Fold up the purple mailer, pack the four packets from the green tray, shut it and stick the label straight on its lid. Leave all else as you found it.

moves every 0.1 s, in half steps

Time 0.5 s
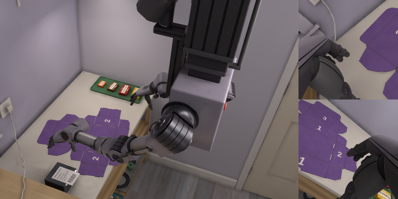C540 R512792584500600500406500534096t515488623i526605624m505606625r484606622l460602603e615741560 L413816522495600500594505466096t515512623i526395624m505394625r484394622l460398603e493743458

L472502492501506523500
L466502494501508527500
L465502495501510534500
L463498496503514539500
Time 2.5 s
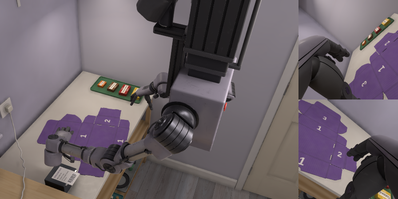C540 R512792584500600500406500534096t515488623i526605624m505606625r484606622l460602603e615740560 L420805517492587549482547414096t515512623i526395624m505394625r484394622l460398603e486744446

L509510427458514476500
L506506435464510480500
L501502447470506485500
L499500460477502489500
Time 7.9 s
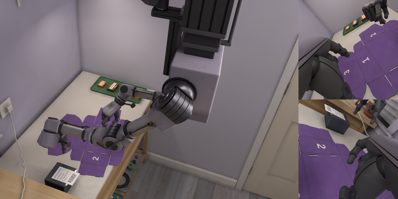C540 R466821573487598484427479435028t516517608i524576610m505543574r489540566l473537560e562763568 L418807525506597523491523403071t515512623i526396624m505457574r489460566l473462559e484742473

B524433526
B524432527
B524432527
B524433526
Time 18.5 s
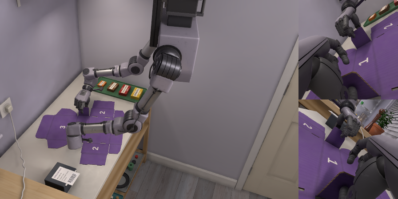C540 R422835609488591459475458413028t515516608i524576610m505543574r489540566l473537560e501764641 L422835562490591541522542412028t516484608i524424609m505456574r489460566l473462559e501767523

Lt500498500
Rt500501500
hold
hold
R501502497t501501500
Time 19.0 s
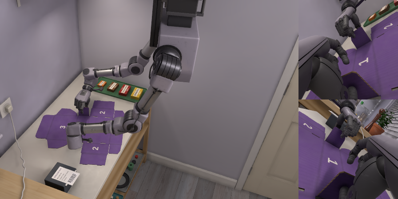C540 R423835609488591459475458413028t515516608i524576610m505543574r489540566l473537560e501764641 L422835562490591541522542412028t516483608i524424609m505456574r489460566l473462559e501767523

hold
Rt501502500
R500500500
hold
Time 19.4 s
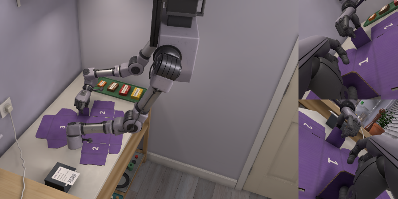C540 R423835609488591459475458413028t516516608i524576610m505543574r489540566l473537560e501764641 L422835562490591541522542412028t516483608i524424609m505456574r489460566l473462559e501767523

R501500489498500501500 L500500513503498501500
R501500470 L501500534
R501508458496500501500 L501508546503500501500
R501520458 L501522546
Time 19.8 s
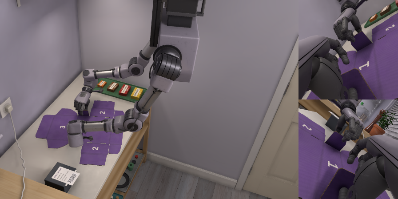C540 R423835605488590459476457413030t515515609i524576610m505544575r489540566l473537560e501764638 L422835567489590541522543412030t515485609i524424609m505455575r489460566l473462559e501767527

R501530464t501504499 L501530535m500501499
R499530473 L501530527
R499512490504500499500 L501512508497500499500
R499480515509500497500 L499480485491500497500t501499500
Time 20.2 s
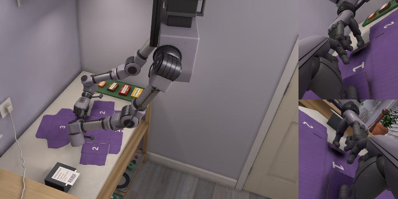C540 R422840599488590458476457413026t516519608i524576610m505543574r489540566l473537560e496762635 L422841573489590542522543412027t515482608i524424609m505457574r489460566l473462559e497765530

R502456537516498497500 L502456461486502496500
R505450551516494497500 L504450448484506497500
R519456557513492496500t500499500 L517456444486508496500
R546468556511494496500t499498500 L545470445489506498500t499501500
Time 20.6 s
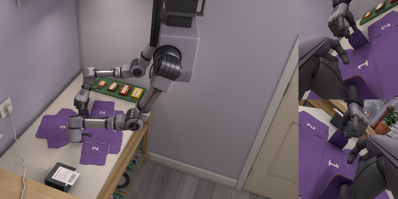C540 R424831608492594468478466408026t516519608i524576610m505543574r489540566l473537560e505766637 L423831563493594532520533408026t516481608i524424609m505457574r489460566l473462559e504768527

R579488552509496497500 L576486449491504497500t499502500
R599500543506498498500 L599500454
R598506535504500499500 L597506463497502499500
R594514529 L593514469497500499500
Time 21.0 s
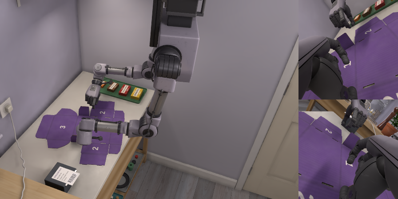C540 R442830618493596473479472406027t515517608i524576610m505543574r489540566l473537560e524772642 L441830554494596528518529406028t515483608i524424609m505457574r489460566l473462559e523772521

R589522525 L588522473
R579526522 L579528478
R573528518 L574530481
R574532519 L573532480
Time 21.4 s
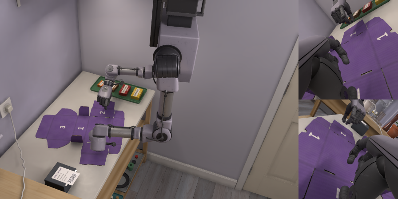C540 R459835622493596473478472406027t515517608i524576610m505543574r489540566l473537560e540772647 L458835548495596527519527406028t515483608i524424609m505457574r489460566l473462559e538773516

R576534519 L576532481
R573532518 L574532481
R559524512 L559524487
R532512508 L529512492
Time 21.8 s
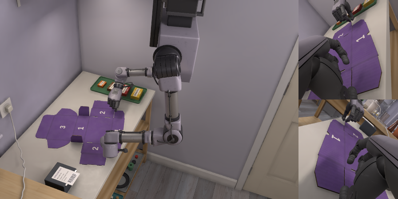C540 R474841626494596473478472406027t515517608i524576610m505543574r489540566l473537560e552771651 L472841545495596527519528406028t515483608i524424609m505457574r489460566l473462559e550771511

hold
L496500499
hold
R499506498 L502506499
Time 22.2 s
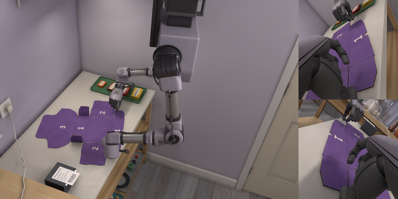C540 R475841626494596473478472406027t515517608i524576610m505543574r489540566l473537560e553771652 L473842545495596527519528406028t515483608i524424609m505457574r489460566l473462559e551770511

R497514499 L498514501
R497520499 L497520499
R500522500 L498520501
R500518500 L499516498
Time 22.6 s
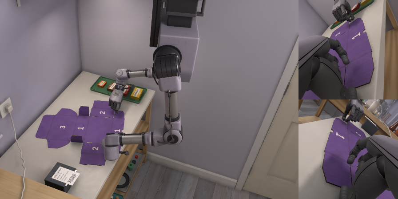C540 R474845626494596473478472406027t515517608i524576610m505543574r489540566l473537560e551771651 L473845544495596527519528406028t515483608i524424609m505457574r489460566l473462559e549771511

R500510500 L500510500
R501506496502500499500t500499501 L501506502
R501504489 L501506510t500501501
R501504485 L501506515
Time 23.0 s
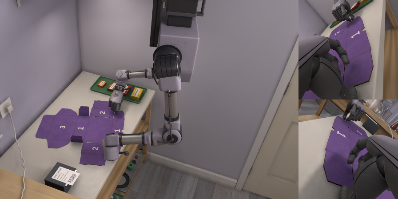C540 R474846625494596474478473406028t516517608i524576610m505543574r489540566l473537560e550771649 L472846545495596526519527405027t516483608i524424609m505457574r489460566l473462559e549771512

R503504484 L503504520
R504498486 L502500518
R502490487t500500501 L503492516t500499501
R502482489t501502501 L503482514
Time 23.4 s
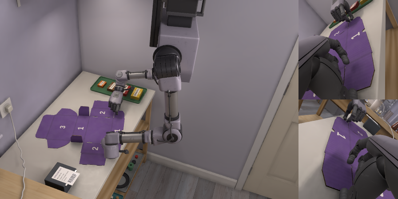C540 R474845623494597475479474406031t514513610i524576610m505543574r489540566l473537560e551772648 L473845546495597526518526405031t515487609i524424609m505457574r489460566l473462559e549771514

R501476489 L501476515t501496500
R501472485t502505498 L501472515t501495499
R500470481t502507498 L500470519t502493498
R499472477t502508497 L501472523t502492497
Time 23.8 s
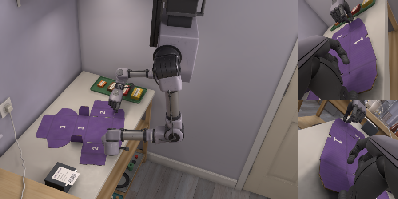C540 R474839622494597475479474406033t514512610i524576610m505543574r489540566l473537560e553771647 L473840548495596526518526405033t514489611i524424609m505457574r489460566l473462559e551771515

R499474473t503509497 L501472527t503491497
R500476468t502510497 L500474532t503490497
R501478464t502510497 L501478535t503490497
R502494480t502509498 L502494518t502490498
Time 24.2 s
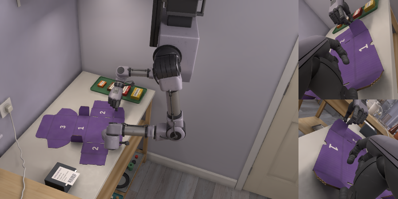C540 R474834619494597475479475406029t515515608i524576610m505543574r489540566l473537560e555771644 L473834551495597525518526405030t515486608i524424609m505457574r489460566l473462559e553771519

R503516516 L501516485
R503536541 L502536461
R502548544t500502501 L501548460
R501548529t500500501 L501548472t500499500
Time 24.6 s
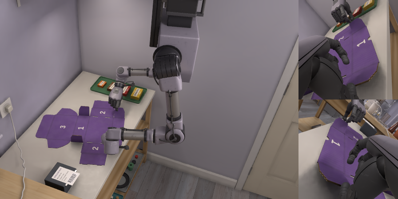C540 R474838624494596473478473406022t517522607i524576610m505543574r489540566l473537560e553771650 L473839546495596527518527406022t517477607i524424609m505457574r489460566l473462559e551771512

R499544511t499496502 L501544489t499504501
R499532492498500501500t499495501 L501530508t499506502
R500512475496500501500 L500512525503500501500
R502492468494500502500 L501492534507502502500
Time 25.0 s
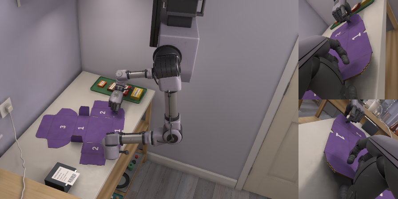C540 R474845623494596472479471407027t516518608i524576610m505543574r489540566l473537560e551772649 L473845547494596528518528406027t516482608i524424609m505457574r489460566l473462559e549771513

R503476465491498503500 L503476533509504503500
R501466466488494502500 L503466533511506502500
R501462466486490503500 L504464537513510502500
R501464460486488503500 L501466542515512501500
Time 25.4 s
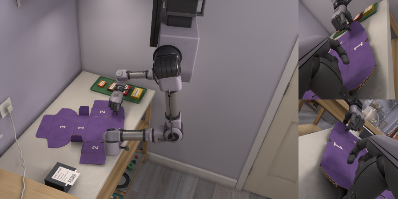C540 R474838616493593464483464408027t516517608i524576610m505543574r489540566l473537560e552772646 L473839554494593536514536408028t516483609i524424609m505457574r489460566l473462559e550771516

R501472453488488502500t500499500 L501470546513512502500
R500484449488490502500 L502484550511508501500
R501498447490496501500 L503498554511504501500
R502512449489498499500 L501512552511502501500t500500499
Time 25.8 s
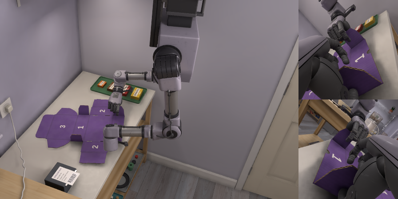C540 R475835607494590458489457410034t515511610i524576610m505543574r489541567l473537560e551772640 L474835564496590543508543410033t515489611i524424609m505457574r489459567l473462559e549772522

R501520447487500500500t500507498 L500520551513500500500t500494497
R499526452487502500500t501513496r500499499 L498524549513498500500t500488495
R499532458487502500500t501518494m500498499 L500528544513498500500t501483493r500501499
R501516489500502500500t501508497 L502518512500498500500t501492495m500501501
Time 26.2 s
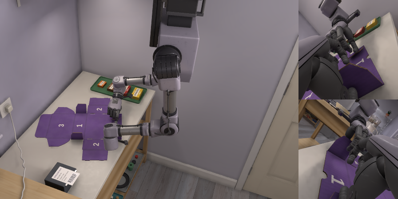C540 R475839598494588453489452413028t515517608i524576610m505544574r489540566l473537560e547773635 L474838571496588547507548412030t515485609i524424609m505455570r489460566l473462559e546772528

R500478519516502499500t500504498 L504488486484498497500t501495497m500501504
R501458542526506496500 L501464466475494496500t500499499m500501504r500501501
R496448558524512496500t500499500 L495448447475486496500t500503502m500500503
R485458568518516498500t500496502 L482450453484486497500t499506504i500498501m500500502
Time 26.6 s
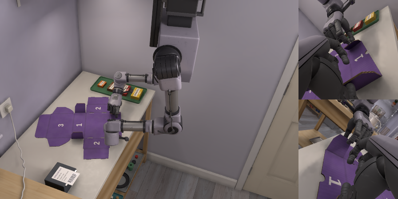C540 R474833605494594465484465408023t516522606i524576610m505544575r489540566l473537560e553772635 L473833565495594535512535407024t516479606i524424609m505457573r489460566l473462559e551771529

R470474582512512498500t500495502 L466452475496496499500t499510508i500495506
R453486594508506497500t500496502 L448454501503504501500t499511511i500494508r500499500
R441496602506502500500t499495502 L434454516507510502500t500509510i500494509
R444508597 L434472531508512499500i500495506
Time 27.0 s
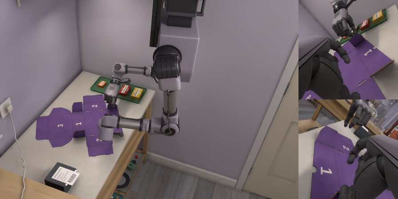C540 R466829623494596472479471407026t516518608i524576610m505544575r489540566l473537560e549772650 L464824564495594535512535407039t515491618i524417618m505456574r489460566l473462559e545772527

R449522587502500499500t499496501 L434498535506510500500
R455532574502500499500 L441524539504506501500i500499501
R462538561 L446542541504504501500
R465540554 L449552543504504501500
